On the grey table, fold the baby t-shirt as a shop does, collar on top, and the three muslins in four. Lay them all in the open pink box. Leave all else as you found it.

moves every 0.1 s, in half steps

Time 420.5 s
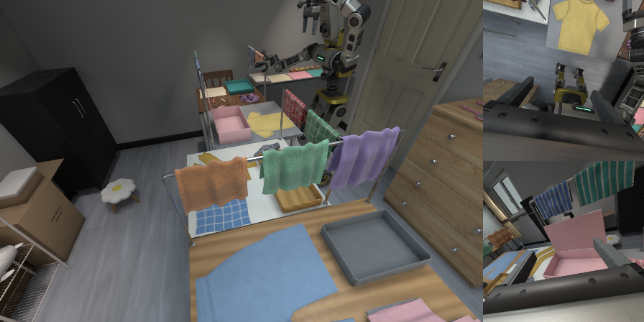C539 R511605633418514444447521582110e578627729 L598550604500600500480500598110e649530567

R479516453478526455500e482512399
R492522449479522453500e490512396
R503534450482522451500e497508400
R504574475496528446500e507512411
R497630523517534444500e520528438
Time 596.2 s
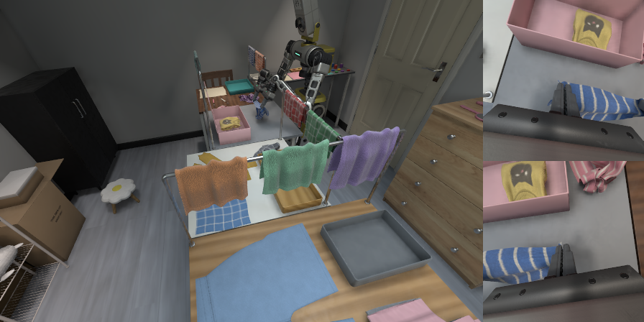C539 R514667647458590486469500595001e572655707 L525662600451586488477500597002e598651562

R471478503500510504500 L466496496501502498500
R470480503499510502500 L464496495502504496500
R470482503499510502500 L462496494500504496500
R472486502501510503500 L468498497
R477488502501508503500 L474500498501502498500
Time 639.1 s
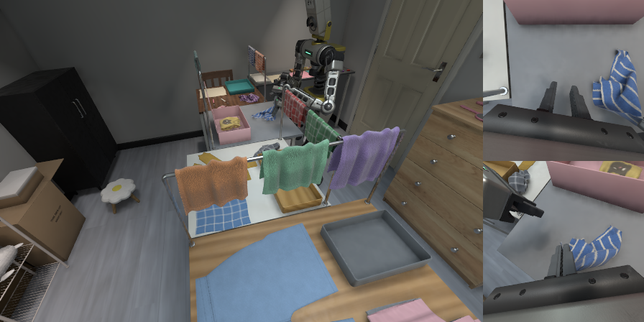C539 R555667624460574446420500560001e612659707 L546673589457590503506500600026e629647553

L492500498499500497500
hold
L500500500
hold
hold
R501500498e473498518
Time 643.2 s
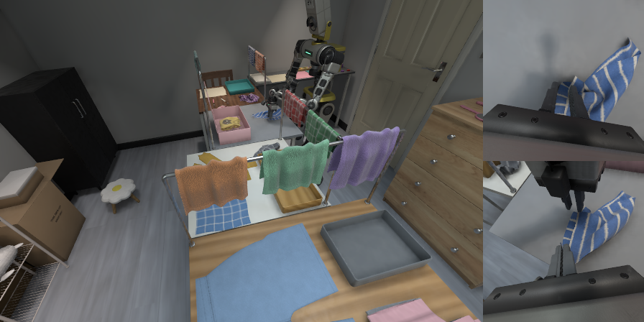C539 R573682632456574449424500565001e605653730 L544694617489599506474491596022e613654580

L508522502501498498500
L506522501
L504522502
L504518502
L502510501
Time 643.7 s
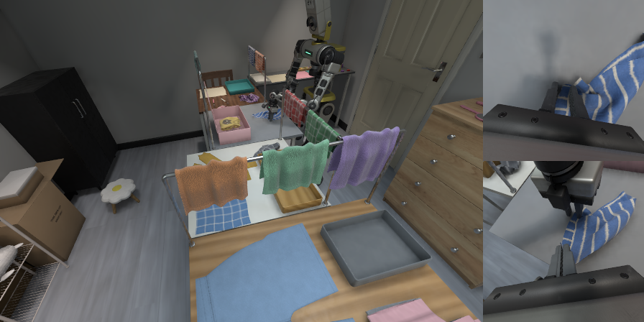C539 R573682632456574449424500565001e605653730 L546699618489599506473491596022e615654581

L500506500
L500502500
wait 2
L499502502500500500497
L498502504500500500496
hold
L499502506500500500497
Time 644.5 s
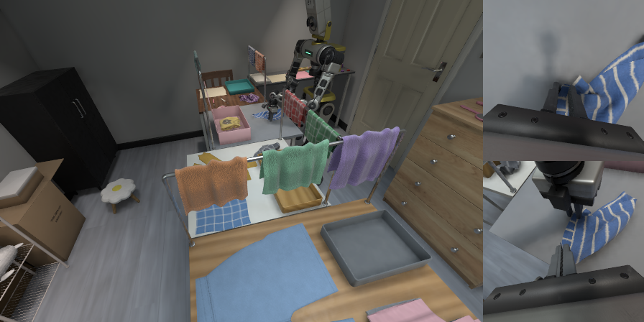C539 R573682632456574449424500565001e605653730 L546699618489599506473491596019e615654581

L498500508
L499500506500500500497
L498500504
L498500504500500500497
L497500505
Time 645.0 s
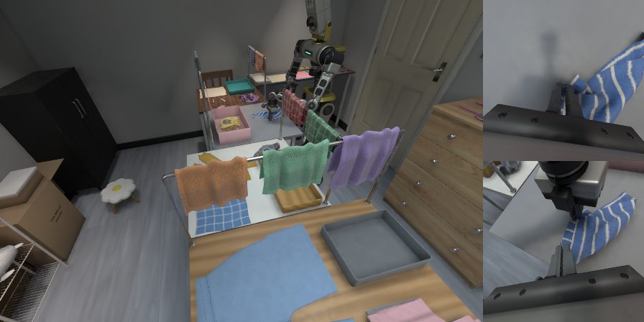C539 R573682632456574449424500565001e605653730 L545699619489599506473491596009e614654582

L498500504500500500497
hold
L500502500500500500497
hold
hold
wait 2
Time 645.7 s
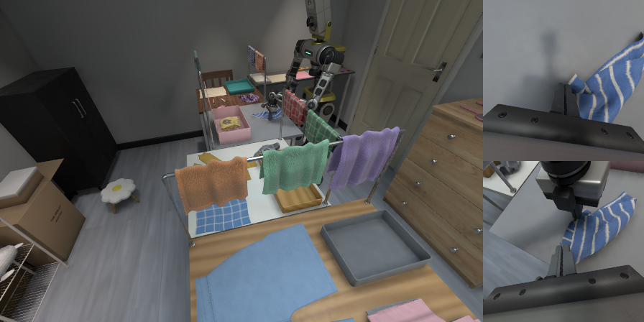C539 R573682632456574449424500565001e605653730 L545699620489599506473491596002e614654583

L500500500500500500508
hold
hold
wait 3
R496498503500502500500 L499498497500500500504
R493496505500504500500 L497492496497500501500
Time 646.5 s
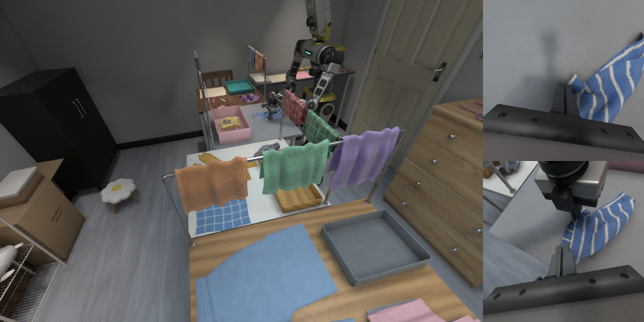C539 R572682632456574450425500566001e605653730 L545699619489599506473492596002e614654583

R486494511500508500500 L495484493495500502500
R478490516500514500500 L492478489493500501500
R469484520500518500500 L491470487490498502500
R465480520500518500500 L490464484491498504500
R462478521502518501500 L491462482493496505500
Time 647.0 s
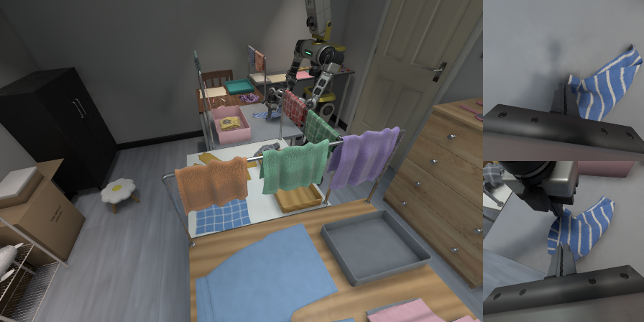C539 R565678637449574456435500576001e605653730 L543691616487599498472498596002e611653582

R464478522502518501500 L493462483496494504500
R465476520500518500500 L494462486498494508500
R463476519499516502500 L494462486500492509500
R464476518499514502500 L495462484500490509500
R466476519500514500500 L493462483499488511500
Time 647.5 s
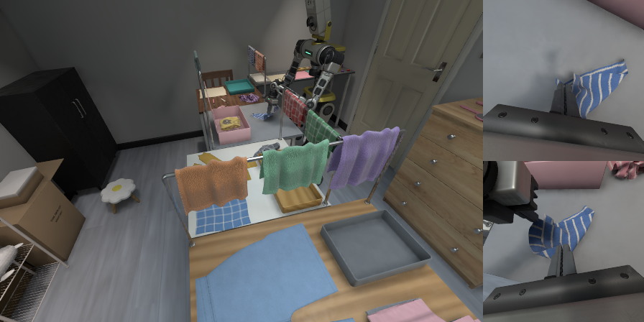C539 R555671642443574464447500585001e603654729 L541680612479598496465497594002e610652580

R466474519500516500500 L495462484499484511500
R465474516499514502500 L496462487501482512500
R465474516499514502500 L496462487503482513500
R467472517499512502500 L496462487504480515500
R468470515501512503500 L496460487505478516500e505502494
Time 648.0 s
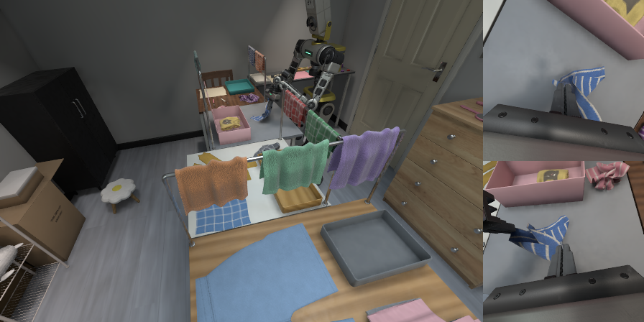C539 R545664647438573472458500591001e599654726 L540669608468594493450489586002e611653579

R469472513501512503500 L497460487505476516500
R467472512499510502500e473496491 L498462486507474517500
R470472511500508500500 L501464489509474518500
R474474512500506500500 L500468491509478518500
R480480508499504502500 L499474493508480515500
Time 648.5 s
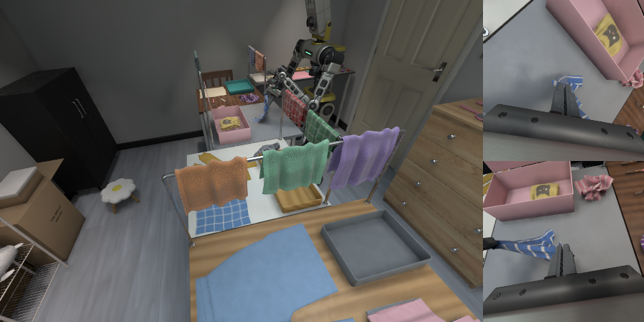C539 R537656650435572476466500594001e593653722 L540659605454588491435473571002e614654580

R486486506 L501484494504486511500
R491492504502502501500 L500492496502492505500
L500496496501496503500
R498500504
hold
hold
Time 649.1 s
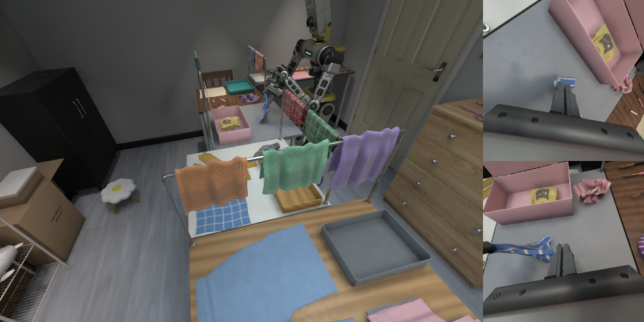C539 R536655650435572477466500594001e591653722 L540657604451587491432468566002e615655581

hold
hold
Re510506494
Re534516477
R499500502e551524461
Re557524453
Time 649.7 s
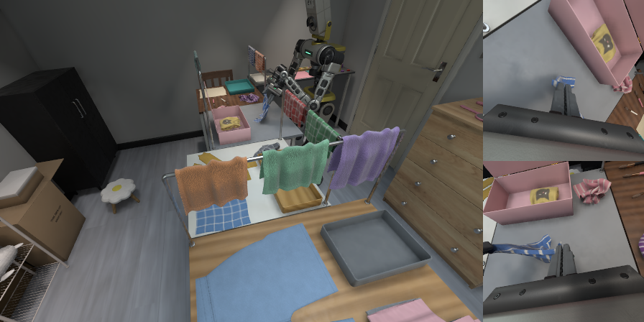C539 R535655650435572476466500594001e597656717 L540657604451587491432468566002e615655581

Re558522451 L499502497
Re557518450
hold
hold
hold
hold
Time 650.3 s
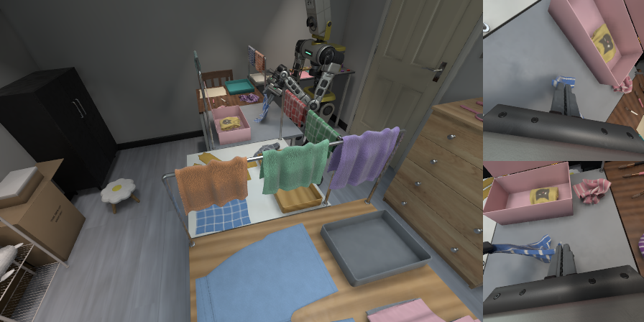C539 R535655650435572477466500594001e607659708 L540657604451587491432468566002e615655581

R498498504500502500500 L497498496499498502500
R494494504 L496492496501496503500
R487486503502504501500 L489486495503492504500
R481480502503506499500 L486478493505486507500
R475476501503508499500 L480474490506484510500
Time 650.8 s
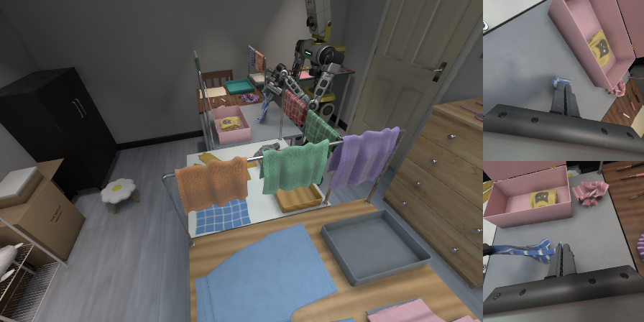C539 R533652650434572478469501595001e604659705 L538654604448585491429464561002e614654582

R470474501503508499500 L479470489508482511500
R468474502503508499500 L476470490508482511500
R468474502503506499500 L474472489506482510500
R466474501503506499500 L472472488507484508500
R463476502501506498500 L471472487507484508500
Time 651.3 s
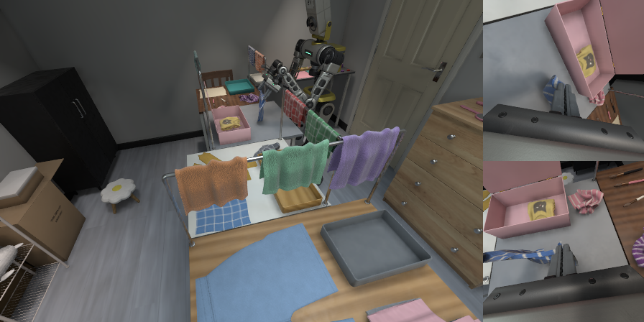C539 R525645649434573482474500597001e594656697 L531646602442581489425452546002e609653586

R462476501501506498500 L469474486507484508500
R462478501503506499500 L469476486507486508500
R460478500 L465474485507486508500
R457478501504506500500 L464476486507486508500
R455480500 L463476486507486508500e472484502
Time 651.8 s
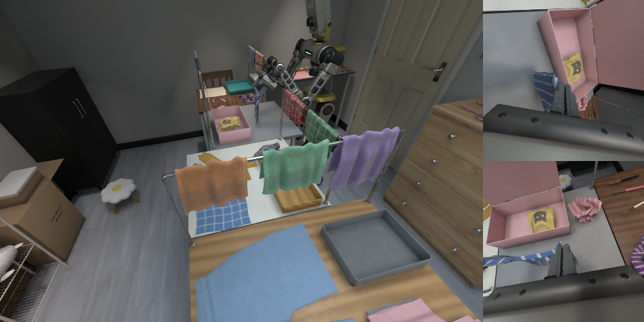C539 R514638647434574485478501598002e584651690 L522639600437577489424442531002e603650590

R455482500502504501500 L463478484506486505500
R460484500502504501500 L463480484504488504500
R463486502503504499500 L467484486504490506500
R471490503 L478488486503492504500
R482494504 L488492489
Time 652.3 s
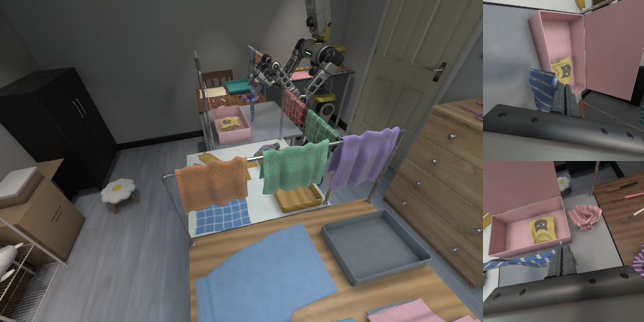C539 R504634646435574486480501598002e576646686 L514634598435575488425437520002e597646591

L494496490
L497500492497498501500
hold
hold
hold
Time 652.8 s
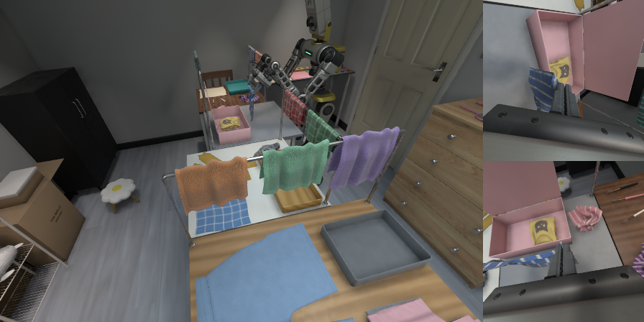C539 R504634645435574486480501598002e576646686 L513633598434574488425437520002e596646591

hold
hold
hold
hold
hold
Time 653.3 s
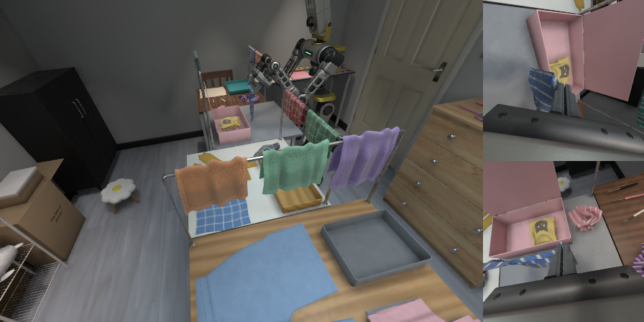C539 R504634645435574486480501598002e576646686 L513633598434574488425437520002e596646591

hold
hold
R496508507 L499504493
R496514507 L499506493
R498526508504502497500 L503512495497498496500
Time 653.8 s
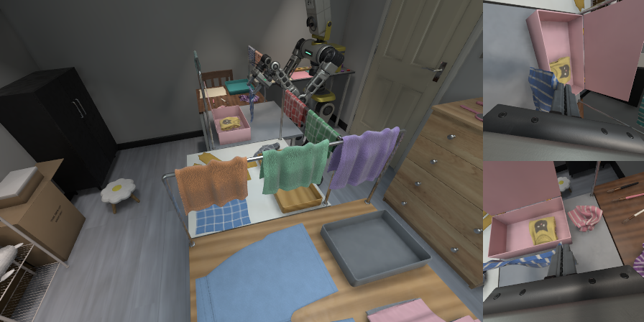C539 R503635645435574486480501598002e576646687 L513634598434574488425437520002e597646591

R503536508 L504516497498498495500
R505540507504502497500 L504520497498498495500
R505538507504502496500 L506520496498498495500
R508536506504502496500 L511520496
R512532508504502497500 L515520496499500497500
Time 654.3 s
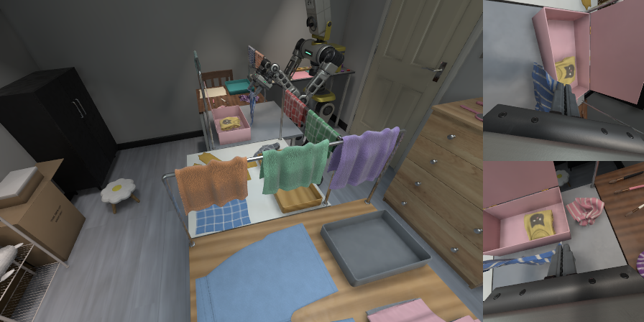C539 R505644645437577487480501598001e581649688 L515639598437577488423440519002e599648592

R520528510504502496500 L521520497498500495500
R526526511504502496500 L525518499498500495500
R531526514503502495500 L531518500497500496500
R536524514 L538518501497500496500
R542522515504500496500 L543516504498500495500e529514492
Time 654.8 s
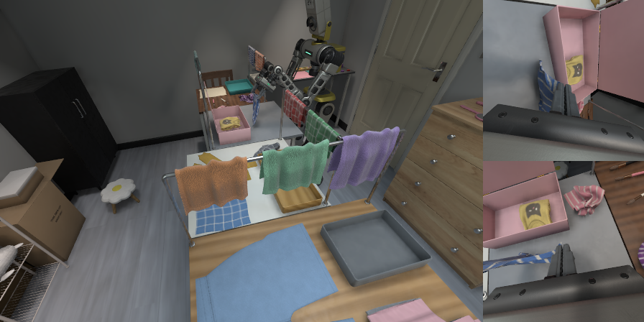C539 R513650647440579487480501598002e587653690 L522644600440579489421442520002e605651592

R546518516504500496500 L547516504496500494500
R546514516504502496500 L547516504496502496500
R544512515504502496500 L543514504
R532508512 L533510501497500496500
R520506510 L521506497
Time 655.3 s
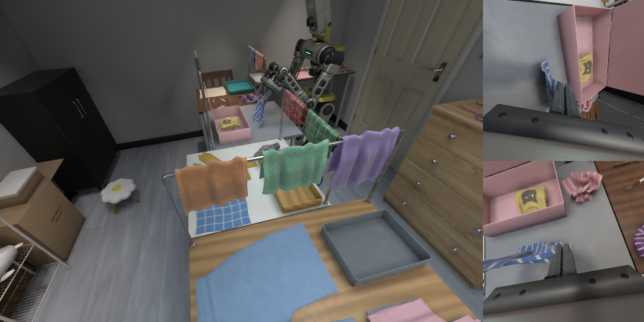C539 R524653649443581488480501598001e595656693 L534647602442581489419445521002e613655592

R510504507 L511504496
hold
hold
R499502506 L500500496
hold
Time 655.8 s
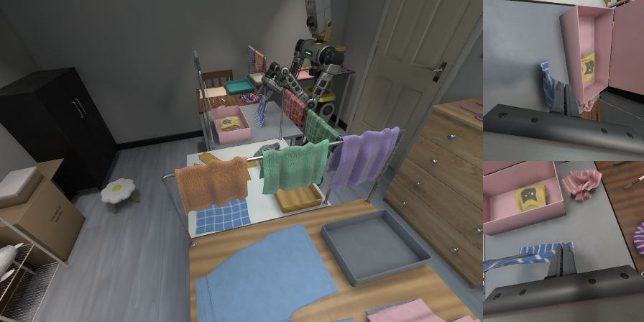C539 R526653649443582488480501598001e596656693 L535648602442581489419445521002e614655592

hold
hold
hold
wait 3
Le490496466
Le482488430
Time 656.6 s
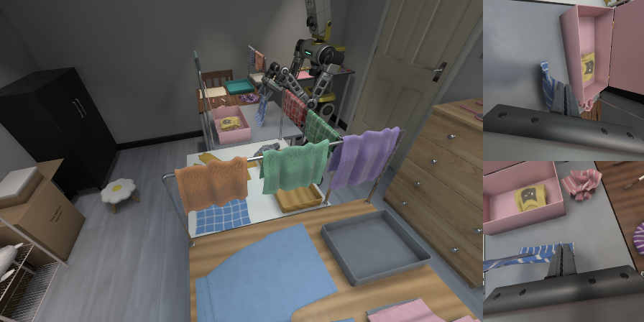C539 R526653649443582488480501598001e596656693 L535648603442581489419445521002e613655589

Le477480417
Le475472416
L500500496e475466420
Le474460424
Le474456427
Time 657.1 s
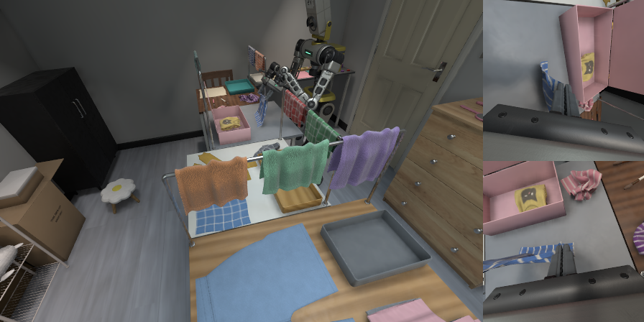C539 R526653649443582488480501598001e596656693 L535648603442581489419445522002e607647568

L498502495498500499500e474452431
Le474446435
L501500494e474442440
Le474438444
Le475436452
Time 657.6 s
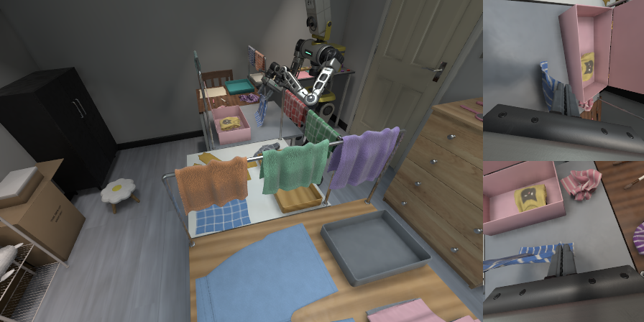C539 R526653649443582488480501598001e596656693 L535648603442581489420445522002e600633552

Le477434457
R502504505503500499500 L501504494e482448469
R505506507504500497500 L505506494499498497500e495476484
R512510508503502495500 L513510496498498495500e501496494
R519516507503502495500 L521516497499500493500
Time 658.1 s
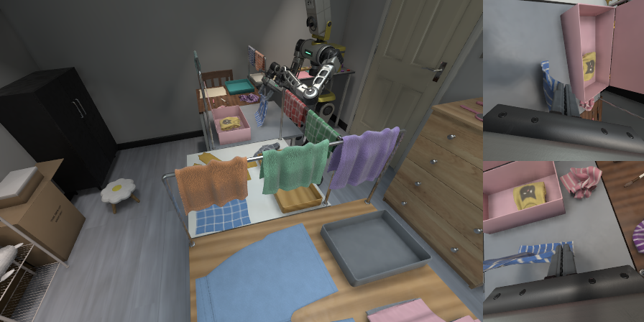C539 R527654650445583488480501598001e596656693 L536649603443582490419446521002e597623546

R527520509504500493500 L530522499498500490500
R532524512505500489500 L536524500499498488500
R534526513505502489500 L538528501499498488500
R535526511505502489500 L538528501499498488500
R535526511504500488500 L539528502500500487500
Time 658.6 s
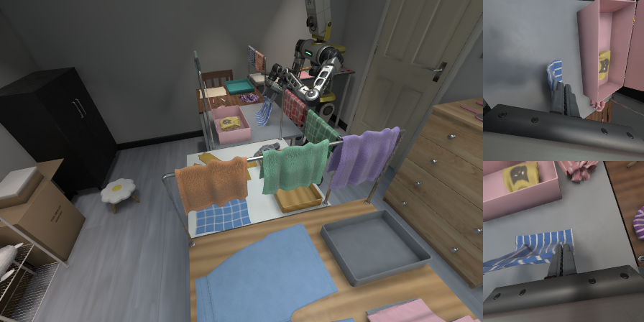C539 R535660651453588490481500598001e602658695 L545655605450586491414453520002e600626546

R535526511504500488500 L539528502500500487500
R535526511505500489500e519504516 L538528501499498488500
R535526511505500489500e513504522 L538528501499498488500
R534526513503500490500 L539528502500500487500
R535526511504502488500 L539528502500498487500
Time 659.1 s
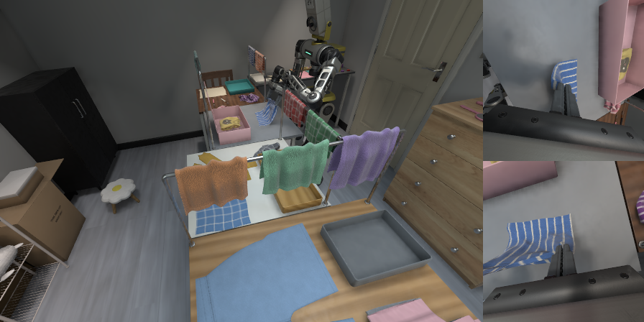C539 R545666653462592491480501598001e607659698 L556662607460591493410462520002e604630546

R535526511505502489500 L540528500500496487500e513506497
R535526511505500489500e518502518 L539528502502498487500e513506496
R533524510503500490500e512502522 L537528503502498487500e514508498
R529522510503500490500 L533526501500496487500
R522518509504500493500 L527518500
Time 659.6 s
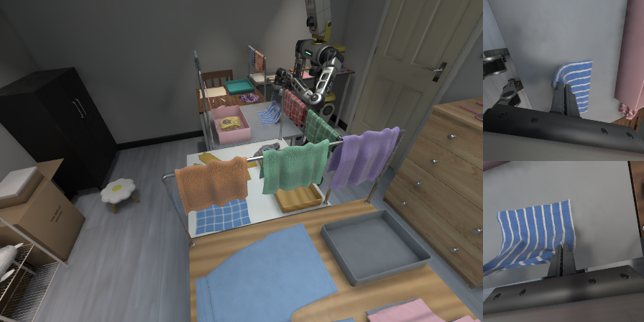C539 R554673655471595493481501598001e612660702 L565669609470595495406471516002e607632546

R514512507e504500515 L519514498499498493500
R508508506e495500515 L511508496
R503504504503500499500e496500507
hold
hold
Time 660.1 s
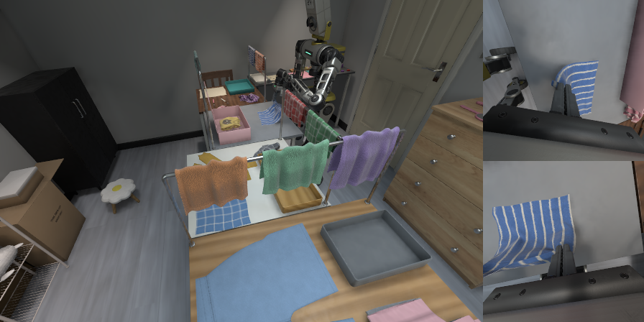C539 R556674656473596494481500598001e612660704 L568670609473596496405474515002e608633546

hold
Le509512505
Le527534518
Le538548531
Le544550538
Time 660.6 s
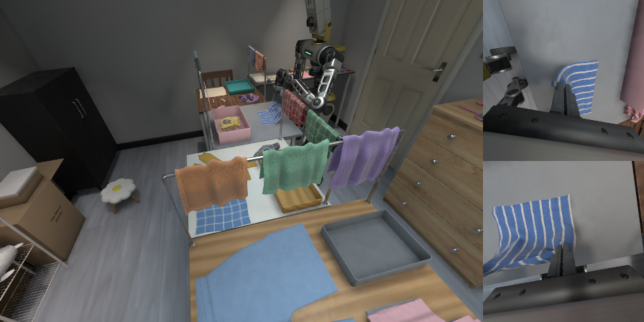C539 R556674656473596494481500598001e612660704 L568670609473596496405474515002e613639550

Le544550542
Le543548549
Le543544553
Le543540557
Le541536561
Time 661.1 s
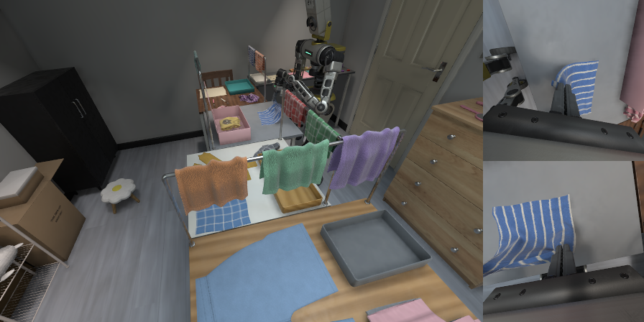C539 R556674656473596494481500598001e612660704 L568670609473596496405474515002e625652564

Le531526549
hold
hold
hold
R497502505 L497502496
R496502504 L491502495
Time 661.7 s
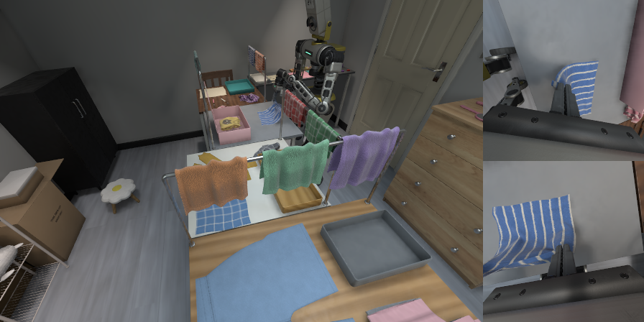C539 R556674656473596494481501598001e612660704 L568671609473596495405474515002e628655570

R491504504502500501500 L481504493497502501500
R486506506501500503500 L473506491496502503500
R479508505 L466506492496500503500
R475510505 L459508493496500503500
R472512506 L455512491
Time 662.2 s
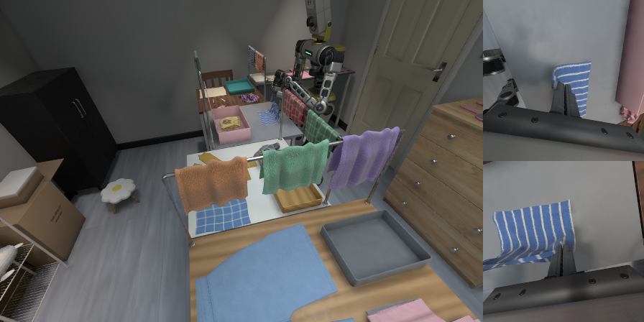C539 R551676656472596494481501598001e610660704 L560672608470595495405472516002e624655571

R470512507 L455512491
R470514507502502501500 L455514491496498498500
R467518508503504499500 L454518490
R465520507504504497500 L455520491499496497500
R465520507504504497500 L458522490499496497500
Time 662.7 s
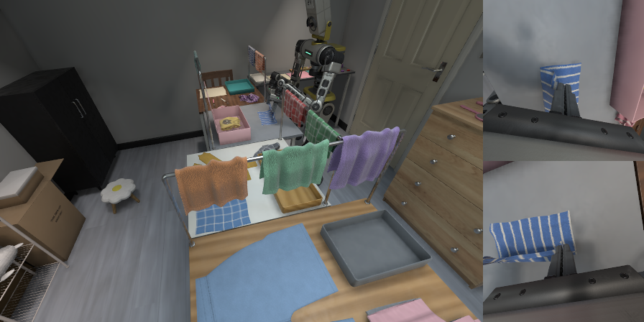C539 R543679656473596494483501598002e606659702 L548676608472596495405473514002e617654573

R468522506504504497500 L458524490499496497500
R468524506504504496500 L461526489498496495500
R468526506504504496500 L462528490498496495500
R470528507504504496500 L462532490499494493500
R471530508504504496500 L465536489501494494500
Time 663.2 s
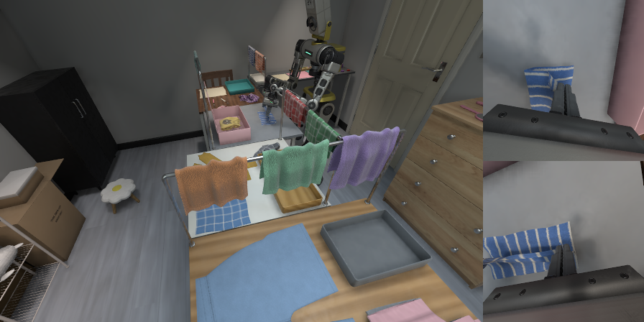C539 R534685655477597496486501599002e600658699 L537683607476597495403477510002e611652577

R474532507504502496500 L470538489501494494500
R478534507504502496500 L475538487499494493500e480492503
R483534507503502495500 L477538488498492495500e480492503
R487530507503500495500 L483536489498492495500
R491526509 L488530489499494497500
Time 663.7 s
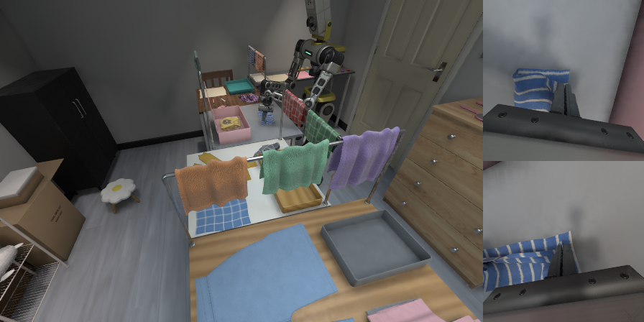C539 R529694655481598496488502599002e596657698 L531693606482598497402482504002e606650580

R495520509504500497500 L492522489499496497500
R498514508 L496516489
R498508508 L498508490496498500500
L499504488496498500500
hold
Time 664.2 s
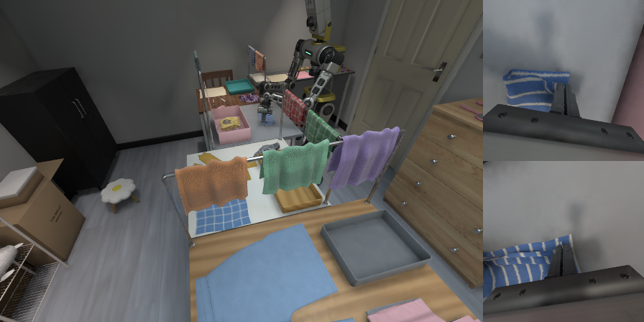C539 R528696655482598496488502599002e596657697 L530697606483599497401483502002e605650581

hold
R500504509504500500524 L500502491496500498524
hold
R501502503503498499500
hold
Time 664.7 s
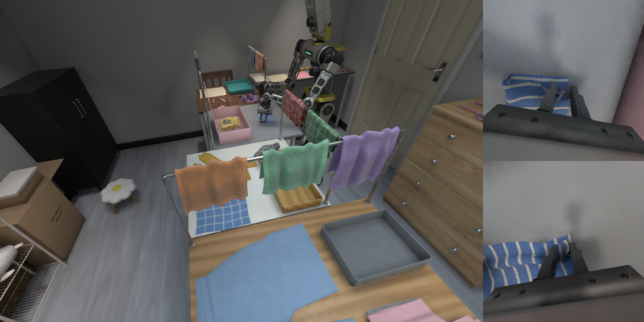C539 R528697656483598498487500599026e595657698 L530697605484599496401484502026e605650581

hold
L500500500
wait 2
R500498500 L500498500
R500492500 L500492500
R500484500499500502500 L500486500
R502474501 L500476500
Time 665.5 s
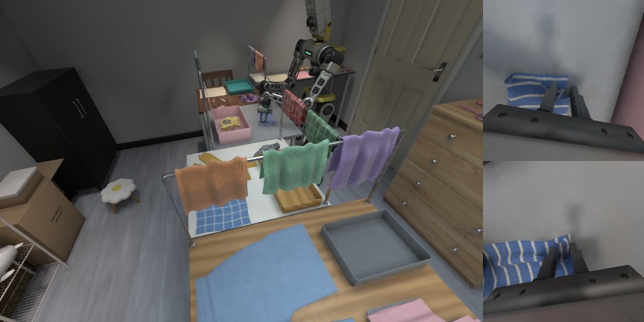C539 R528694656482598498487500599026e595657698 L530695605484599496401484502026e605650580

R503468504500500504500 L500466500
R503468504499500506500 L500464500500502500500
R507474504499500506500 L499468502500506500500
R508476506498498508500 L500470504498510499500
R508478506500498509500 L500470504498514499500
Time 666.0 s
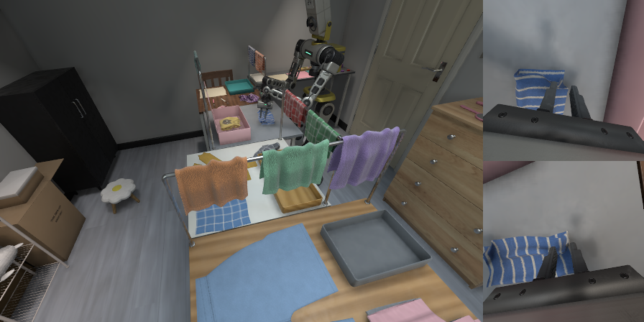C539 R530686657476597496486500599026e597657700 L530685606484599496402484508026e603649580

R510480507499498511500 L501472507496520498500
R512482506499496511500 L500474509497524496500
R514486507498496513500 L500478509497528496500
R516488508498496513500 L499482511495530497500
R518490509498496513500 L501486512495532497500
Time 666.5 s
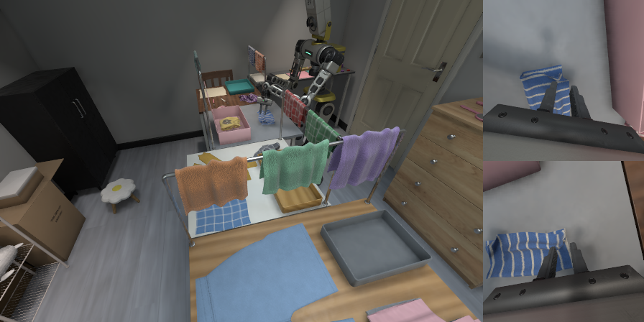C539 R534682659465593494483500599026e603659705 L530679608485599496406487533026e599646578

R516494508497496514500 L501488512497532496500
R512498506499496511500 L501494507497524496500
R510500503499498506500 L500498504497516496500
R504500502
hold
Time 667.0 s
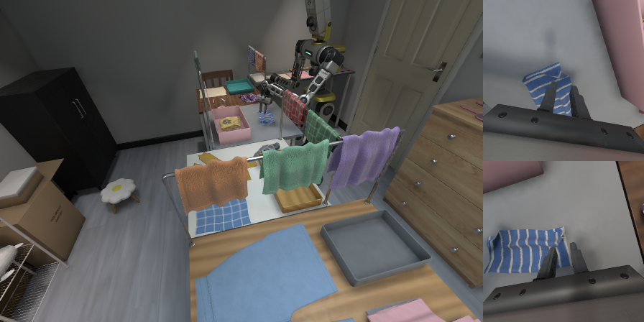C539 R536681661459591492481500598026e609659709 L530678610487599496413491548026e597644578

hold
R500500500
R500500500500498500504
L504500502499502502500
R497500501501500498500 L507500504496506503500e503498490
R494500499501500494500 L513502502491510504500
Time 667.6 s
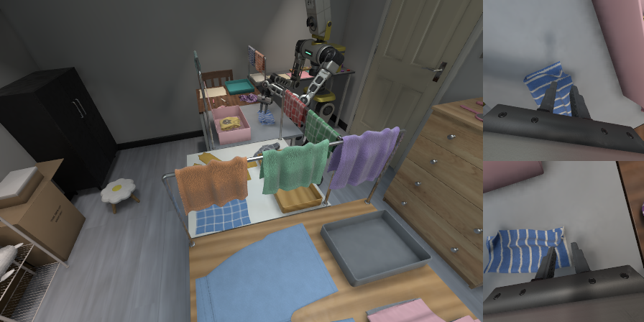C539 R536681661460591492480500598030e608659709 L531678610486599495415490551026e597644577

R490500497500498491500 L519500503487514504500
R487502500501498489500 L528502507483518507500
R485502499500498487500 L531502509481524511500
R485500499501498485500 L533502510478526512500
R485500499501496485500 L534504513478526512500
